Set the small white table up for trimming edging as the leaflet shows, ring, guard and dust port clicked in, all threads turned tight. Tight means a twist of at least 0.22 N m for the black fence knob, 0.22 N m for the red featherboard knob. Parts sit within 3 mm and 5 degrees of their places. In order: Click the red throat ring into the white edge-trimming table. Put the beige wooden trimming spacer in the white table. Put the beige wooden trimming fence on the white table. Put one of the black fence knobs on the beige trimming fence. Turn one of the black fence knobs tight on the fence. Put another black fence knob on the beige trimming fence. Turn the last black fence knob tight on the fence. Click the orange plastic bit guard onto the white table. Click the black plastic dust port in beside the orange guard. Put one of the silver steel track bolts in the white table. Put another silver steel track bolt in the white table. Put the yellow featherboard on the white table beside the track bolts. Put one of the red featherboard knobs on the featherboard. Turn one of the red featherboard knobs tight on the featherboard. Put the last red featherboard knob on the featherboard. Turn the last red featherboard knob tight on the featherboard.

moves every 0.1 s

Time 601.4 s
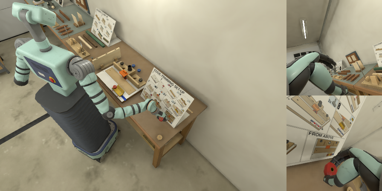C552 R542782407501600500597499474030t513517604i520559605m505559605e451724385 L263734578525561575525571434061t512497604i518424605m504424605e277727461

R484495514500483501500
R482497514500482501500
R482497514500482500500t500514497i500494499
R482497515500481500500
R482497515500481501500
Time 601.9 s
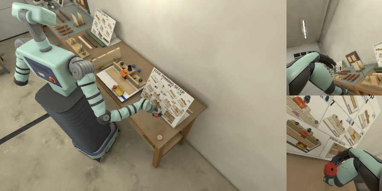C552 R532780415501600499600499507030t513517604i520560605m505559605e447720376 L263734578525561575525571434061t512497604i518424605m504424605e277727461

R481497515501481501500
R482497515501481500500
R482497515501481500500
R482497515500481501500
R482497515500482501500
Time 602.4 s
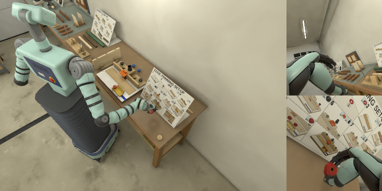C552 R522779423500600500591500542030t512517604i521559605m505559605e447712369 L263734578525561575525571434061t512497604i518424605m504424605e277727461

R482497515501482500500
R482497515501481500500
R482497515500481501500
R482497515500481501500
R482497515500481500500
